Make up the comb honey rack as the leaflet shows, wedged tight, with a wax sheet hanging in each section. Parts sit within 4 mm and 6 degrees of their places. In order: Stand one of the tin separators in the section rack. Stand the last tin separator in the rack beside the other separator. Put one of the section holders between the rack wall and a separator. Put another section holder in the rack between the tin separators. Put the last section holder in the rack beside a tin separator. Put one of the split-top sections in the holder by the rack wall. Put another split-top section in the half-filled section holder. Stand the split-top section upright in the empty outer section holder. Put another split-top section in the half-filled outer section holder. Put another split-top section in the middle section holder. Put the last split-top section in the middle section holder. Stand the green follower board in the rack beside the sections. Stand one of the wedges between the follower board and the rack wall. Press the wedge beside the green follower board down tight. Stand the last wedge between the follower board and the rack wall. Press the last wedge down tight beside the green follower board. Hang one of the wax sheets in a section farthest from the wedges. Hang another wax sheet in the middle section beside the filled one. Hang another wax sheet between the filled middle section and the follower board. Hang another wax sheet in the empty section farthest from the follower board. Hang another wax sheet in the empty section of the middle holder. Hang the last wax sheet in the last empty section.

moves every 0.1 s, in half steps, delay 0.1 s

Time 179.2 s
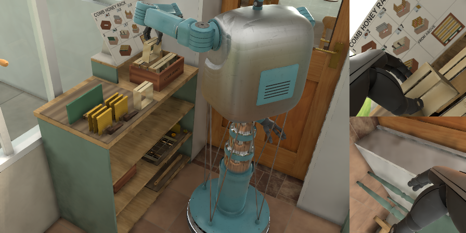C536 R646807622540552425576527559096t515488623i521606624m504606625e634706646 L474699692486599499585511448041t515482624i524426625m507425625e470635616

L504504497497500505500
L505508495495500507500
L504512497
L502514500498500502500
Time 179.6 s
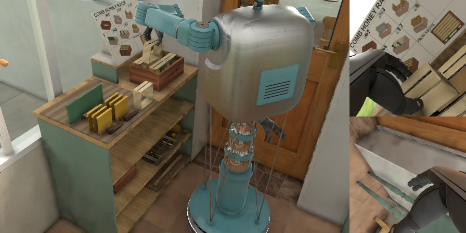C536 R646807622540552425576527559096t515488623i521606624m504606625e634706646 L475700692484599497584513448041t515482624i524426625m507425625e471635617

L500512500
L500508500
L502504498
L503504495502500500500
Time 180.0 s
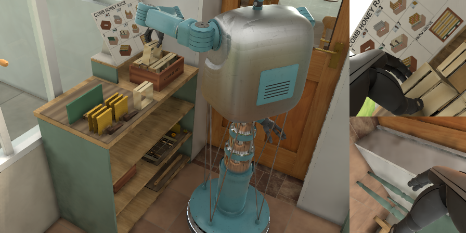C536 R646807622540552425576527559096t515488623i521606624m504606625e634706646 L475702691483598497584513448041t515482624i524426625m507425625e472637617

L502506498501498496500
L496510501499498494500e500496500
L488512502496500490500e495498495
L484510503496500488500i500506499m499505499
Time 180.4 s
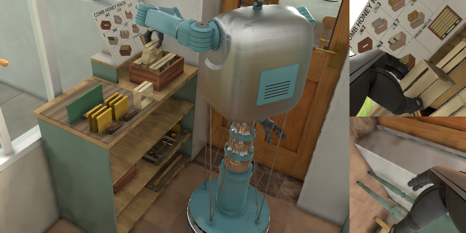C536 R646807622540552425576527559096t515488623i521606624m504606625e634706646 L475704691486599497585510448032t516476623i523429625m507428624e471637617

L482512499498500488500t500494500i500504500m500504500
L486510498498500490500i500503500m500503500
L492506499499500494500t499505502i501498501m500499501
Lt499501501i501502501m500503501
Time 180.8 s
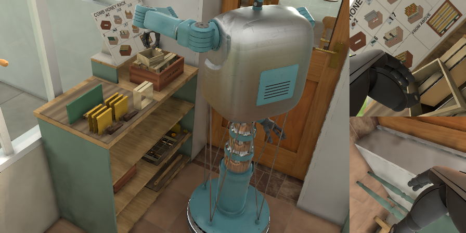C536 R646807622540552425576527559096t515488623i521606624m504606625e634706646 L472706691494600495585503448021t516470623i523434624m506433624e469638615

Lt499499501
L500500500t500496500i500505500m500504500
Lt500496500i500505500m500505500
Lt500496500i500505500m500505500
